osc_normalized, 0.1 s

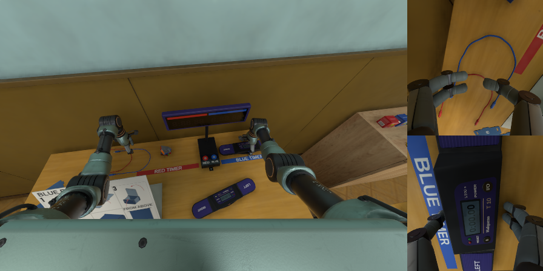R 585 -292 16, 0 0 -100, 99 15 0, 101, tips 0 -60 146, 12 59 147, -12 59 147. L 534 438 89, -1 2 -100, -91 -42 0, 24, tips 0 21 130, 12 -20 130, -12 -20 130. Base. Head 0 55. Camera 127 1 810, 57 0 -82, 0 -100 0

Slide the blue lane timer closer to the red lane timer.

[-0.009, -0.001, 0.020, 0.000, 0.000, 0.000, -0.61, 0.000, 0.000, 0.000, 0.000, 0.000, 0.000, 0.000, 0.000, 0.000, 0.000, 0.000, 0.000, 0.000, 0.000, 0.000, 0.61, 0.000, 0.000, 0.000, 0.000, 0.000, 0.000, 0.000, 0.000, 0.000, 0.000, 0.000, 0.000, 0.000, 0.000]
